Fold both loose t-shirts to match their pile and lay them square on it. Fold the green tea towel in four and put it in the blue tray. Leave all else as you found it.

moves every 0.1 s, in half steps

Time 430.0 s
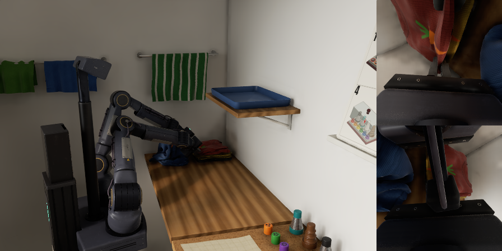C516 R508665709537556574571431517007e419607635 L502665737551566555429569484007e409585683

R512492501500500504517 L512490499500500504516
R508490497 L508488497500500504500
R503486490500500504517 L501486494500500504512
R495486485 L493482489
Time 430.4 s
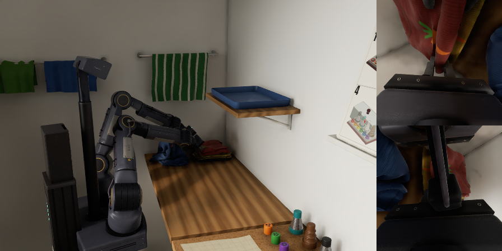C516 R510663709535557574573433517028e421607634 L504663737549568555427566483028e409585684

R490484479 L485480484
R486482479500500502500 L484480482
R486484479 L483482484500500502500
R486486481498500502500 L483484484
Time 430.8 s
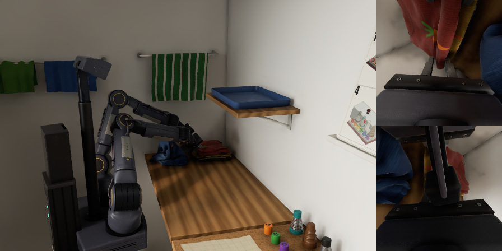C516 R508660705534558574573434517028e419604631 L501659734549568555427566483028e405584684

R486486481498500502500 L483484484500500502500
R488484483500500504500 L483482484500500504500
R490484483500500504503 L485482484498500504503
R490484483500500504500 L487482487498500504500
